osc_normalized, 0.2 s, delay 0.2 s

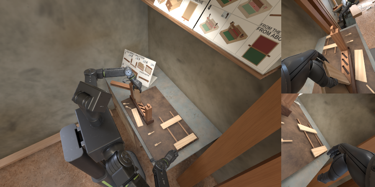R 400 -228 140, 34 -2 -94, 87 39 31, 62, tips 12 2 104, 18 76 106, 3 76 105, -11 77 102, -23 75 92. L 428 350 258, -10 -1 -99, -57 82 5, 33, tips 13 -7 104, 13 -67 105, 5 -38 53, -8 -36 47, -18 -35 42. Base. Camera 112 -436 1278, 25 57 -78, 88 -46 -5

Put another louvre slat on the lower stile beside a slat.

[0.000, 0.000, 0.000, 0.000, 0.000, 0.000, -0.53, 0.000, 0.000, 0.000, 0.000, 0.000, 0.000, 0.000, 0.000, 0.000, 0.000, 0.000, 0.000, 0.000, 0.000, 0.000, 0.000, 0.000, 0.000, 0.000, 0.000, 0.000, 0.10, -0.005, 0.100, 0.007, -0.006, -0.094, 0.011, 0.000, 0.000, 0.000, 0.000, 0.000, 0.000, 0.000, 0.000, 0.000, 0.000, 0.000, 0.000]
